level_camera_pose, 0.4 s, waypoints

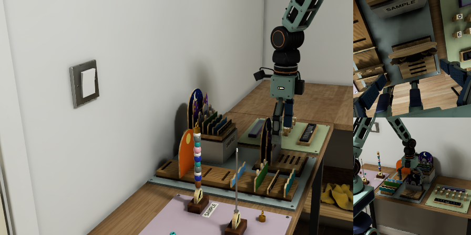R 289 464 1185, -1 100 0, 43 0 90, 138. Camera 561, -1 32 95, 100 3 0
R572616546499600500543500590138

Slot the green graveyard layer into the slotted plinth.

R564612526500600500543500590138
